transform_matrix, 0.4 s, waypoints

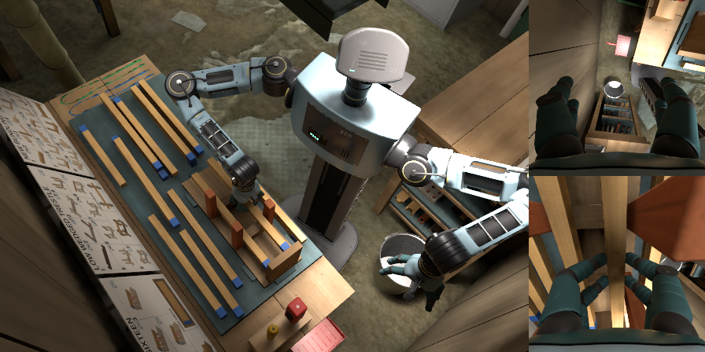R 316 -140 131, -7 1 -100, -97 23 7, 19, tips 19 -18 130, 19 17 131, -19 17 131, -19 -18 131. L 332 381 372, 0 0 -100, -5 -100 0, 112, tips 19 66 131, 19 -66 131, -19 -66 131, -19 66 131. Base. Camera 821 243 1414, -42 -27 -87, -61 79 5
right matrix: -0.234 -0.969 -0.074 0.316 -0.972 0.234 0.011 -0.140 0.007 0.074 -0.997 0.131; gripper: 0.019; thumb: 0.019 -0.018 0.130; index: 0.019 0.017 0.131; middle: -0.019 0.017 0.131; ring: -0.019 -0.018 0.131
left matrix: 0.999 -0.053 0.001 0.332 -0.053 -0.999 0.001 0.381 0.001 -0.002 -1.000 0.372; gripper: 0.112; thumb: 0.019 0.066 0.131; index: 0.019 -0.066 0.131; middle: -0.019 -0.066 0.131; ring: -0.019 0.066 0.131
base: 0.000 0.000 0.000

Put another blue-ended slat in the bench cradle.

right matrix: -0.234 -0.970 -0.067 0.313 -0.972 0.234 0.013 -0.135 0.003 0.068 -0.998 0.105; gripper: 0.004; thumb: 0.019 -0.009 0.127; index: 0.019 0.000 0.124; middle: -0.019 0.001 0.124; ring: -0.019 -0.002 0.125
left matrix: 0.999 -0.053 0.000 0.332 -0.053 -0.999 0.001 0.381 0.000 -0.001 -1.000 0.372
